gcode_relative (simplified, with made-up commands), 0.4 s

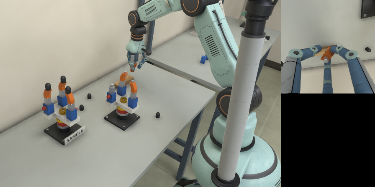R 514 -131 959, 0 -1 -100, 67 74 -1, 24, tips 0 -26 147, 15 6 149, -16 7 149. Base. Camera -138 848 1609, 43 -70 -57, -81 -58 11

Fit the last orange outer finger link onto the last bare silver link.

G91 G1 X-25.9 Y92.7 Z58.9 A-0.1 B0.1 C-21.0 S8.9
